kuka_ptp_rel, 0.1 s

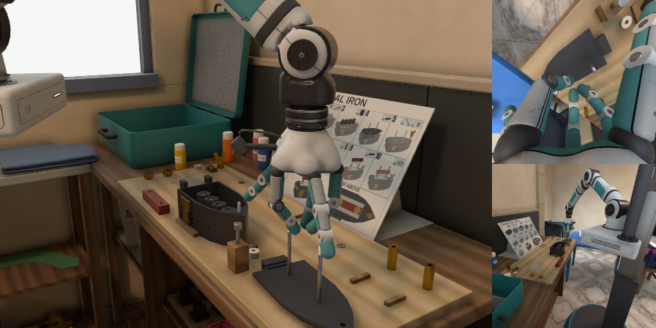R joints 26 50 82 0 48 -46, 623 -271 141, 0 0 -100, 94 35 0, 10, tips 0 -14 146, 112 -36 130, 9 10 147, -8 9 147, -113 -37 129. Torso joints 768. Base. Camera 473 -900 428, 10 95 -29, 99 -10 -1

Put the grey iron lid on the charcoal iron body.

PTP_REL {A1 0.05, A2 0.40, A3 0.21, A4 -0.02, A5 -0.63, A6 0.67}
GRIP(30.9)
SET_thumb({thumb_x 0.0, thumb_y -3.5, thumb_z -0.1})
SET_middle({middle_x 0.9, middle_y 1.4, middle_z -0.6})
SET_ring({ring_x -5.3, ring_y 7.5, ring_z 1.0})
